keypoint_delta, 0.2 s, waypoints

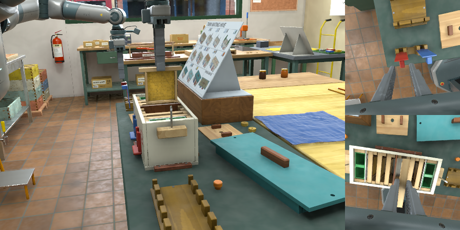R -40 135 943, 0 100 0, 19 0 -98, 16. L -240 249 1474, 1 100 0, 19 0 -98, 36. Base. Camera 393, -1 29 96, 100 3 0

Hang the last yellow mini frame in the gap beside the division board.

R499507502501500493500500504 L501500500498501501498500501 B500500500
